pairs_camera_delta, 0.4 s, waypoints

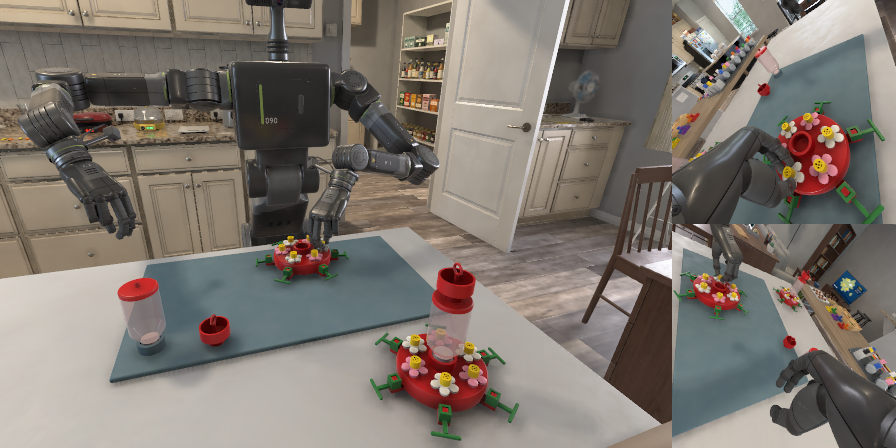R -439 10 712, -1 92 40, 89 20 -42, 24, tips 15 27 125, 23 66 125, 6 67 125, -10 40 66, -22 39 60. L -34 44 895, -2 92 40, 51 -34 79, 12, tips 14 -32 125, 24 -60 125, 6 -58 125, -10 -41 57, -22 -42 52. Base. Camera 462, 2 -92 -39

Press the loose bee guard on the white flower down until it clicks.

R: position x=+0 y=+0 z=+0 grip=+1 thumb thumb_x=+0 thumb_y=+0 thumb_z=+0 index index_x=+1 index_y=+0 index_z=+0 middle middle_x=+0 middle_y=+0 middle_z=+0 ring ring_x=+0 ring_y=+0 ring_z=+0 little little_x=+0 little_y=+0 little_z=-1 | L: position x=+0 y=+0 z=+0 rotation rx=+0.0 ry=+0.0 rz=+0.0 grip=+7 thumb thumb_x=+1 thumb_y=+2 thumb_z=+0 index index_x=+0 index_y=-5 index_z=+0 middle middle_x=+0 middle_y=-5 middle_z=+0 ring ring_x=+0 ring_y=+1 ring_z=+3 little little_x=+1 little_y=+2 little_z=+5 | base forward=+0 left=+0 turn_left=+0.0
